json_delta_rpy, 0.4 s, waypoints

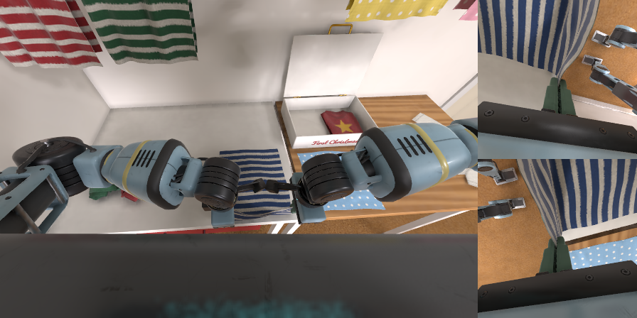R 326 -156 239, 10 0 -99, 99 6 10, 2. L 317 37 241, 10 0 -99, -99 -7 -10, 2. Base. Head 0 55. Camera 144 0 736, 57 0 -82, 0 -100 0

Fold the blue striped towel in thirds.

{"right": {"position": {"x": 26.2, "y": 2.0, "z": 5.3}, "rotation": {"roll": -0.1, "pitch": 2.1, "yaw": 0.0}, "grip": 0.03}, "left": {"position": {"x": 27.7, "y": 2.8, "z": 4.9}, "rotation": {"roll": 0.0, "pitch": 2.1, "yaw": 0.0}, "grip": 0.03}, "base": {"forward": 0.0, "left": 0.1, "turn_left": 0.0}, "head": {"pan": 0.0, "tilt": -0.1}}
